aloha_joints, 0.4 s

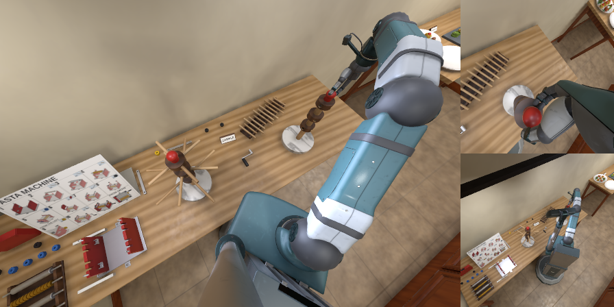R joints -2 45 57 79 26, 656 45 1238, -55 25 -80, 73 -33 -60, 50, tips 15 14 125, 24 79 125, 7 79 125. Torso joints 807. Base. Camera -5 200 1737, 38 19 -90, 45 -89 0
[-0.027, 0.780, 0.987, 1.376, 0.452, 0.52, 0.015, 0.014, 0.125, 0.024, 0.079, 0.125, 0.007, 0.079, 0.125, 0.807, 0.000, 0.000, 0.000]

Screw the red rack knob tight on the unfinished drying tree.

[-0.079, 0.841, 0.879, 1.423, -0.370, 0.53, 0.015, 0.014, 0.124, 0.024, 0.079, 0.125, 0.007, 0.080, 0.125, 0.807, 0.000, 0.000, 0.000]
